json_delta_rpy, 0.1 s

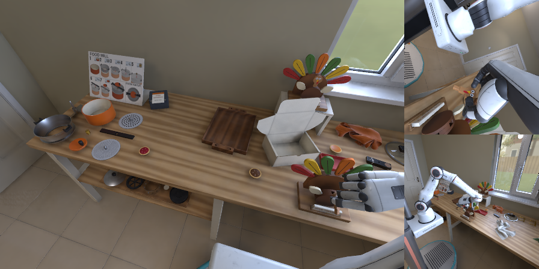R 413 -183 1000, 32 45 -83, -54 81 23, 18, tips 24 38 155, 24 91 157, 9 64 89, -14 61 79, -31 60 72. Base. Camera 18 177 1600, 66 19 -72, 28 -96 0

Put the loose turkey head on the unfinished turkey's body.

{"arm": {"position": {"x": 1.3, "y": -0.5, "z": 0.8}, "rotation": {"roll": 0.0, "pitch": -0.8, "yaw": -0.8}, "grip": 0.02}}
